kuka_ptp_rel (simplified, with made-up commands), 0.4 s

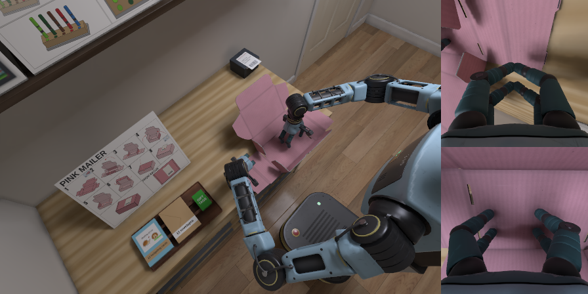R joints 53 22 -71 85 63 -94 -29, 441 -66 820, -13 1 -99, 5 100 0, 63, tips 18 -40 131, 19 40 131, -19 41 131, -19 -40 131. L joints 27 46 -36 99 67 -71 -67, 503 190 853, 22 -42 -88, 16 91 -39, 0, tips 18 5 128, 19 -6 129, -19 -6 129, -19 4 129. Torso joints 718. Base. Camera 255 477 1774, 37 -27 -89, -71 -70 -8

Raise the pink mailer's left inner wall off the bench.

R: PTP_REL {A1 -0.08, A2 -0.26, A3 -0.09, A4 -0.93, A5 -0.06, A6 0.41, A7 -0.56}
R: GRIP(63.2)
L: PTP_REL {A1 -26.59, A2 14.79, A3 13.04, A4 11.09, A5 20.27, A6 13.55, A7 -4.73}
L: GRIP(58.5)
L: SET_thumb({thumb_x -0.4, thumb_y 33.8, thumb_z 4.2})
L: SET_index({index_x 0.0, index_y -39.8, index_z 8.6})
L: SET_middle({middle_x 0.0, middle_y -38.9, middle_z 8.2})
L: SET_ring({ring_x 0.0, ring_y 39.6, ring_z 8.7})
